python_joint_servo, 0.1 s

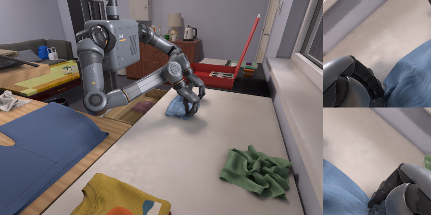R joints 19 38 -40 122 15 -88 58, 521 -136 778, -7 1 -100, 99 -7 -7, 0, tips 15 40 125, 24 50 124, 6 51 126, -13 48 121. L joints 41 48 -66 123 21 -79 77, 509 53 775, -2 -1 -100, -100 8 1, 5, tips 18 -40 120, 25 -58 122, 6 -64 123, -14 -63 121. Torso joints 553. Base. Camera 670 -877 1199, -32 82 -47, 93 37 0
right.servo_j([0.338, 0.668, -0.692, 2.121, 0.260, -1.543, 1.011])
right.gripper.move(0.000)
right.move_thumb(0.015, 0.040, 0.125)
right.move_index(0.024, 0.050, 0.124)
right.move_middle(0.006, 0.051, 0.126)
right.move_ring(-0.013, 0.048, 0.121)
left.servo_j([0.719, 0.842, -1.158, 2.143, 0.364, -1.376, 1.346])
left.gripper.move(0.005)
left.move_thumb(0.018, -0.040, 0.120)
left.move_index(0.025, -0.058, 0.122)
left.move_middle(0.006, -0.064, 0.123)
left.move_ring(-0.014, -0.063, 0.121)
torso.move(0.553)
base.move(0.000, 0.000, 0.000)

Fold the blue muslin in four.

right.servo_j([0.337, 0.668, -0.694, 2.116, 0.260, -1.538, 1.011])
right.move_thumb(0.023, 0.080, 0.103)
right.move_index(0.022, 0.030, 0.114)
right.move_middle(0.006, 0.037, 0.118)
right.move_ring(-0.012, 0.048, 0.120)
left.servo_j([0.717, 0.841, -1.160, 2.141, 0.364, -1.375, 1.346])
left.gripper.move(0.000)
left.move_thumb(0.020, -0.055, 0.113)
left.move_index(0.024, -0.048, 0.119)
left.move_middle(0.006, -0.058, 0.121)
left.move_ring(-0.014, -0.060, 0.121)
